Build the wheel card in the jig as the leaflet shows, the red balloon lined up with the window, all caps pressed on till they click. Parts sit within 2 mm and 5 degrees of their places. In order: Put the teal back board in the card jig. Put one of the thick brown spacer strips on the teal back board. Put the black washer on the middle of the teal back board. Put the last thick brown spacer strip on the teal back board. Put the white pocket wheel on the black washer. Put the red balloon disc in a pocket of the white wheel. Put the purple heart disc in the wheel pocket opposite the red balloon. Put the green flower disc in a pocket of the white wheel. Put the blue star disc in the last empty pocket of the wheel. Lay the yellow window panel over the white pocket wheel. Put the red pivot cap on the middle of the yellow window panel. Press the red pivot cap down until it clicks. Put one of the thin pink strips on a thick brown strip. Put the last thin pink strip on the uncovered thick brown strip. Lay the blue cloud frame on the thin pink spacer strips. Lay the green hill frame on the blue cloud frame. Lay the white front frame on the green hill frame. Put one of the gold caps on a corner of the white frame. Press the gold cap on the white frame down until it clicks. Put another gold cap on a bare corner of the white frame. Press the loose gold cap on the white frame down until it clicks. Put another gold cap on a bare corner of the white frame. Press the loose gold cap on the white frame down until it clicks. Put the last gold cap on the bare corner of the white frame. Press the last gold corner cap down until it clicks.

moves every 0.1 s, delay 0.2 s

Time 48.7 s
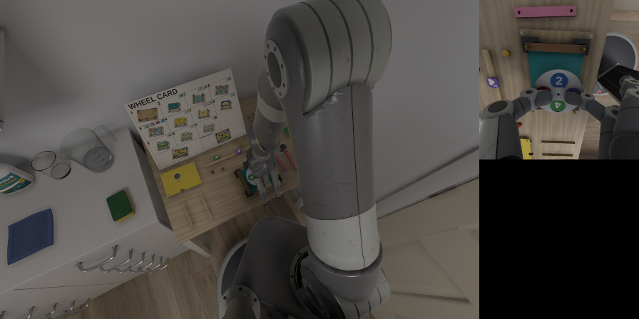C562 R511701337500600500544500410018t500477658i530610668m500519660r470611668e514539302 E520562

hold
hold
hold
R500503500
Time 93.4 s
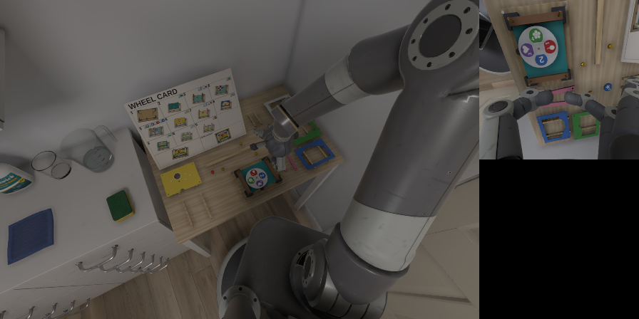C562 R525688360499600509494491599025t500475658i530623658m500523660r470624657e551537304 E520562

R497500545501541499500i500501499e479516521
R497501547501540499500
R497505547501539499500
R497517543502534498500
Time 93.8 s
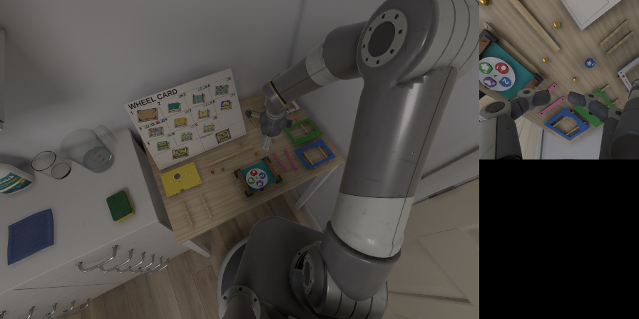C562 R524688381505600507554492583027t500474658i530624657m500524660r470625657e543545314 E520562

R498528537503527498500
R499533525503516499500
R500533513502507499500
R501527504
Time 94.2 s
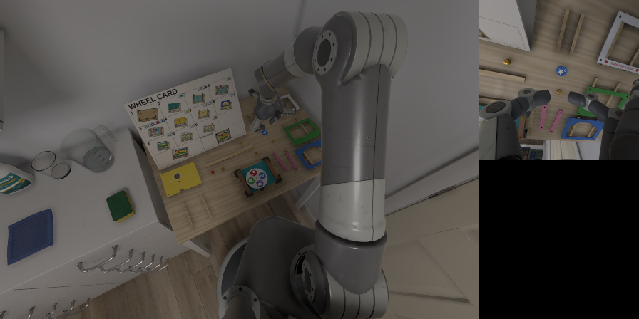C562 R524696396509599505583489555027t500474658i530625657m500524660r470625657e535559326 E520562

R500520501501500500500
R500510500
hold
hold
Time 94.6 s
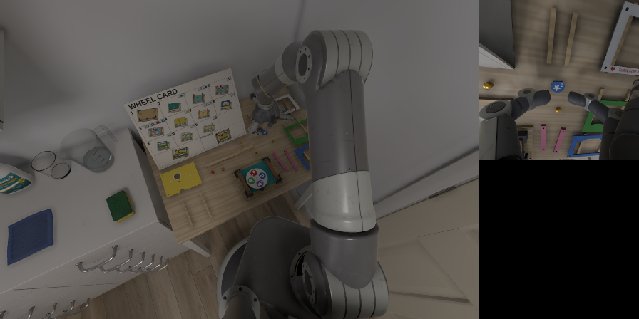C562 R524707398510599506585488551027t500474658i530625657m500524660r470625657e533565330 E520562

hold
R501506500500502500500
R502511501500503500500
R501512501
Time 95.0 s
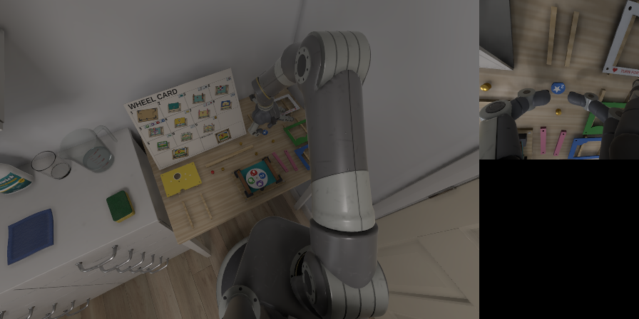C562 R524708398510599506585488551027t500474658i530625657m500524660r470625657e533566330 E520562

R500510500
R500507499
hold
hold
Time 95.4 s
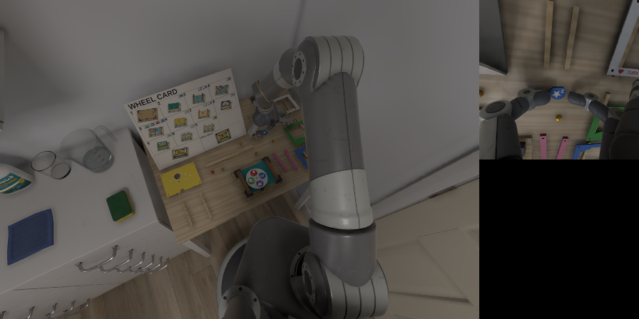C562 R524713398510599506586488549027t500474658i530625657m500524660r470625657e532569332 E520562

Rt500504501m500496500
R500501500m500495500
Rt500504500
Rt500503500m500495500
Rt500503500m500495500
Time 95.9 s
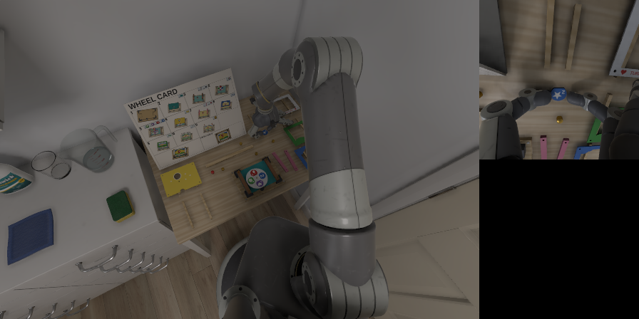C562 R524713398510599506586488549021t500477658i530625657m500521660r470625657e532569332 E520562

R501501500m500495500
Rt500503500m500495500
Rt500504500m500496500
R501499500m500496501
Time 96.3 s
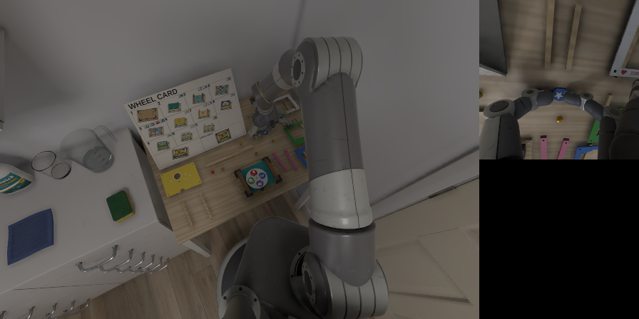C562 R524713398510599506586488549012t500480658i530625657m500515659r470625657e532569332 E520562

R501497500t500504500m500496501
R500495500t500504500m500496500
R500493500t500504500m500495500
R500493500t500504500
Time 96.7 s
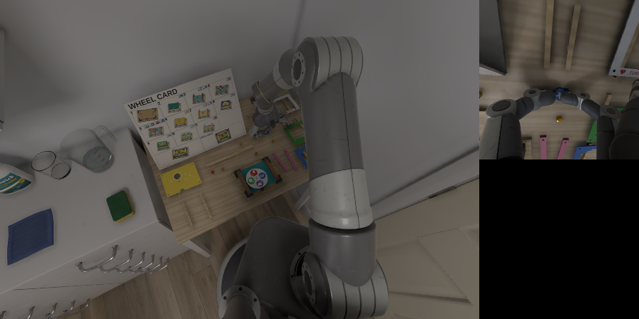C562 R524712398510599506586488549003t500483658i530625657m500510660r470625657e532568332 E520562

R500495499t500505500
R500497500t500505500
Rt500505500
Rt500501499i500498502m500496498r500499501
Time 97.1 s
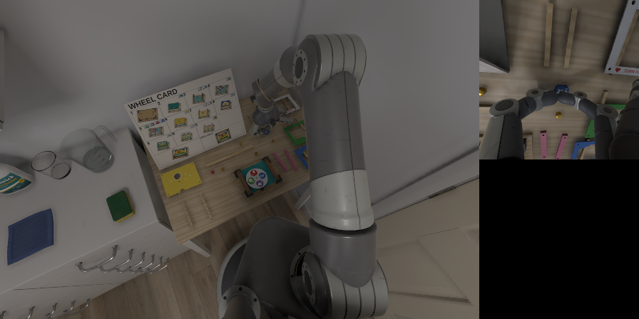C562 R524709398510599506586488549000t500487658i530625657m500508661r470625657e532566331 E520562

Rt500501498i500495504r500496503
R500499499500501500500i500495505r500496504
R501494500500503501500t500498499i500497502m500501499r500498502
R502490501500506503500t500491500i500502498m500510500r500502498
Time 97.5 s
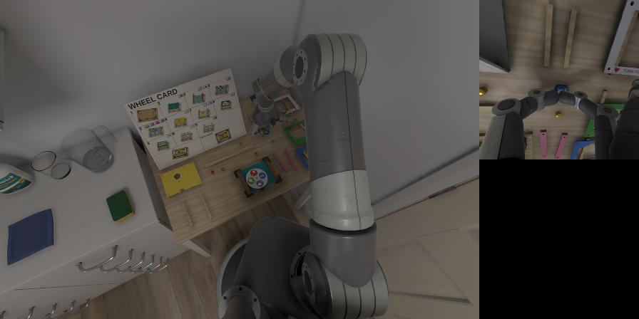C562 R524709398510599506586488549000t500488658i530622660m500507661r470622659e532566331 E520562

R504492501499511504500t500487502i500505496m500516500r500503497
R505498501497515505500t500488501m500515500
R504502502497513504500t500492500r500505496e513506504
R503504501499509503500
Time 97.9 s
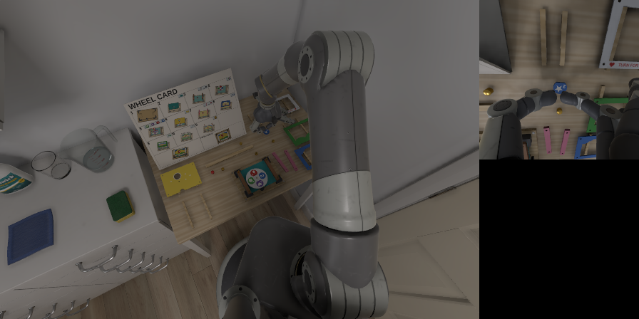C562 R525706399505600503594494535019t500478659i530624657m500520660r470620661e536565331 E520562

R502502500500505502500
Rr500501499
hold
hold
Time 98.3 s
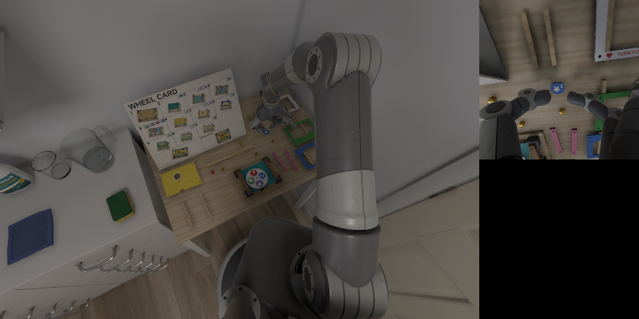C562 R526707399503600501596497526026t500474658i530625657m500524660r470625657e539567331 E520562

R500506500
R500511500500499500500
R500513500
R500511500
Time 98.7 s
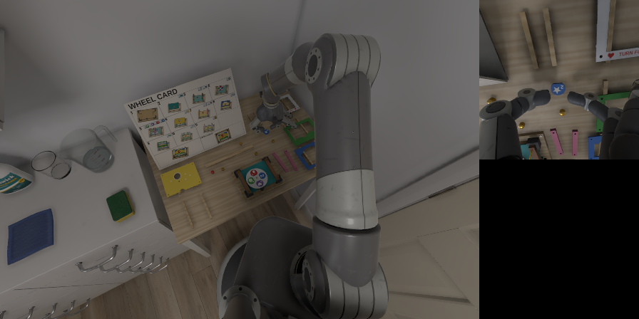C562 R526711399503600501596497527027t500474658i530625657m500524660r470625657e539568332 E520562

hold
R500501500
R500500500
hold
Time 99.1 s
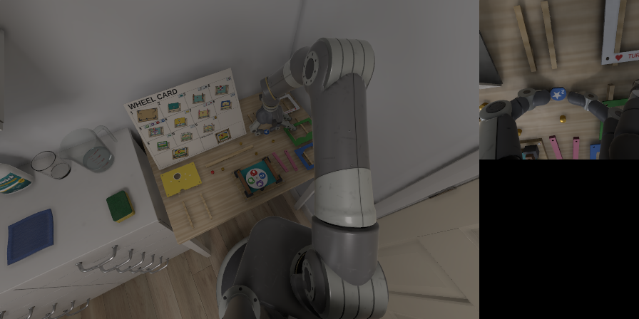C562 R526713399503600501596497527027t500474658i530625657m500524660r470625657e538570333 E520562

Rt500505500m500496500
Rt500506500m500495500
R500501500m500495500
Rt500504500m500495500
Rt500499499i500499501m500497499r500499501
Rt500500498i500497503m500497498r500496504
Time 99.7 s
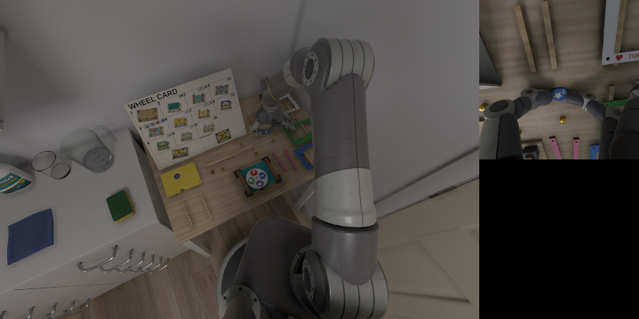C562 R526713399503600501596497527020t500477659i530625657m500521661r470625657e538570334 E520562

Ri500495504r500494505
Ri500495504
Ri500496503
R500498500i500494504r500501499
R500496500i500494505r500502498
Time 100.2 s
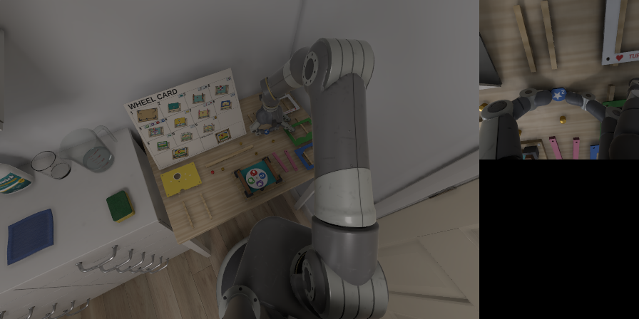C562 R526713399503600501596497527020t500476658i530620661m500520660r470616664e538570333 E520562

R500494500
R500493500
R500493500
R500494500i500501499
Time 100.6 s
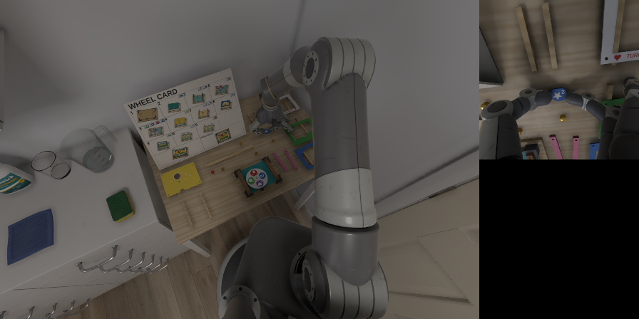C562 R526711399503600501596497527020t500476658i530614666m500520660r470613667e538569333 E520562

hold
hold
Ri500499500r500505496
hold
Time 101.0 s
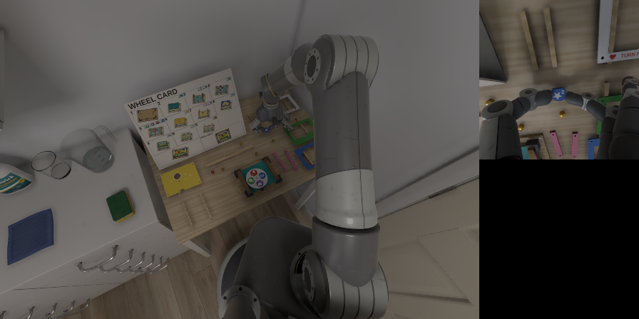C562 R526709399503600501596497527020t500476658i530614665m500520660r470613667e538568332 E520562

R500498499i500498501
R500492499
R500483498500499500500
R499474491500495500500
R497469482500488500500
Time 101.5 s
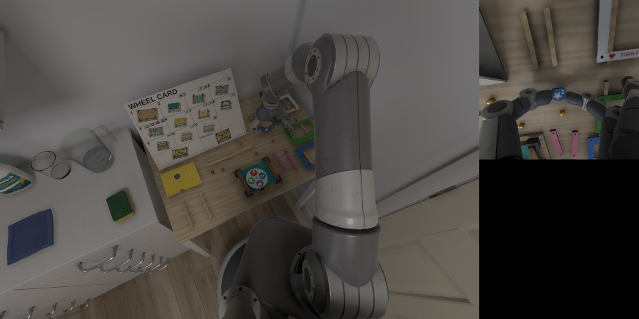C562 R526706398503600501596497528020t500476658i530613666m500520660r470613666e539565330 E520562

R495477465499474500500
R494489451499462500500
R493497446499457500500
R493499448499455500500e514481482
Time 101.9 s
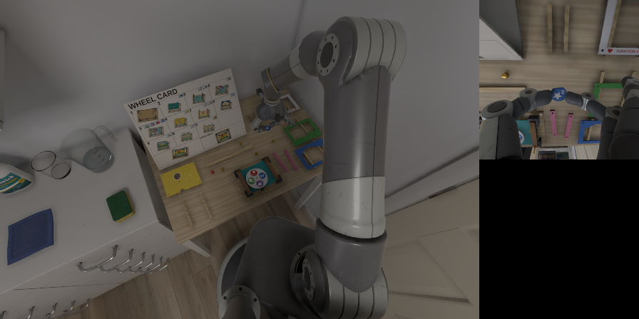C562 R524696384502600502579497561020t500476658i530612666m500520660r470614666e541552321 E520562

R493500450499455500500e514484484
R493501451499455500500e511486484
R493501451499457500500e507487485
R493501452499461500500e504487486
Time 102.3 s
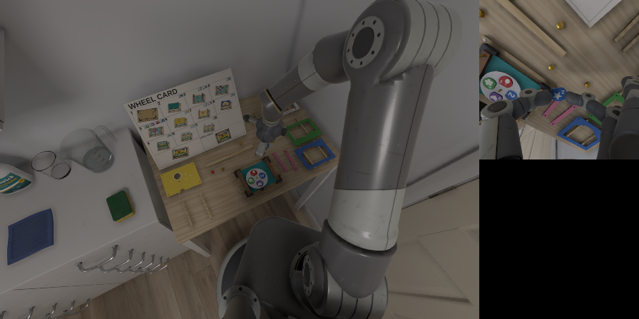C562 R521696364501600503529497596020t500476658i530612666m500520660r470614666e546544313 E520562

R494503458499468500500e500491490
R495508465499476500500e495496496
R497513479500487500500e492503504
R499516492500496500500
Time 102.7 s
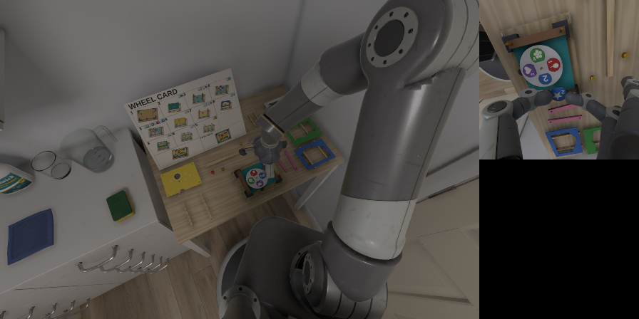C562 R517698343499600503469497595020t500476658i530612666m500520660r470614666e545539308 E520562

R500511498499499500500
hold
hold
hold
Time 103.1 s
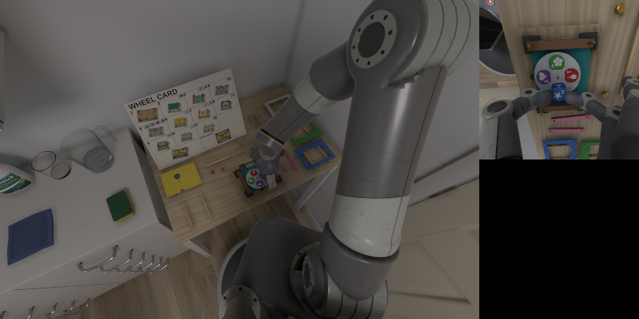C562 R517702340499600503465497594020t500476658i530612666m500520660r470614666e543542311 E520562

R500501501499502503500
R501503500498503507500
R501504500497503509500
R501505500497503509500
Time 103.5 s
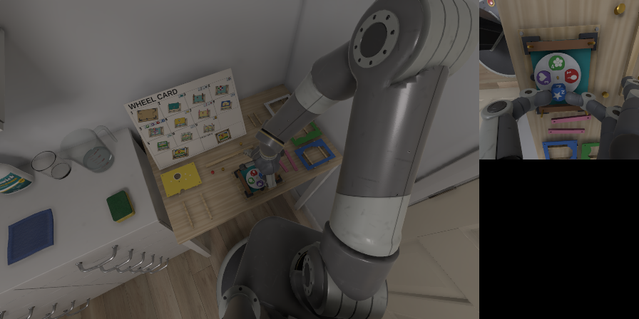C562 R517703340494600501468497595020t500476658i530612666m500520660r470614666e549543312 E520562

R500507501
R500509500
R499507500500500501500
R500505500
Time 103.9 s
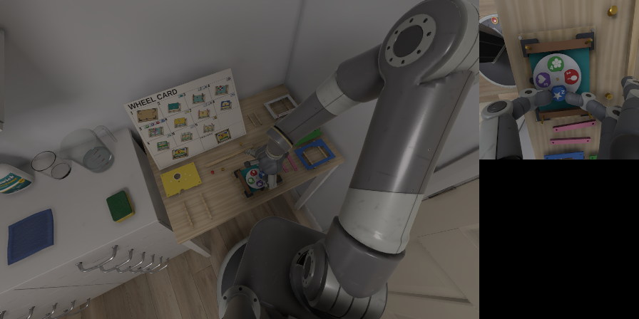C562 R517705340487599499470497595020t500476658i530612666m500520660r470614666e557547315 E520562

R502502500
R502501500500500499500
R501501500501500496500
R500501500502500493500
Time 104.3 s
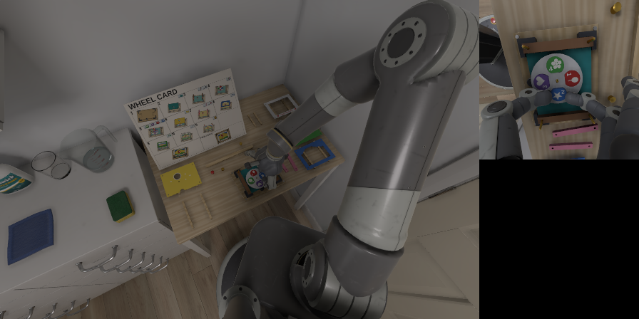C562 R517707340486599499470497595020t500476658i530612666m500520660r470614666e557548316 E520562

R499500500502500493500
R499499500502500495500
R500500500
hold
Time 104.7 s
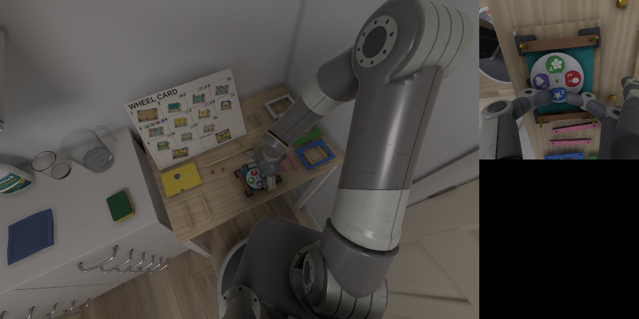C562 R517708341495600501470497595020t500476658i530612666m500520660r470614666e545546315 E520562

R500500500500500499500
hold
hold
hold
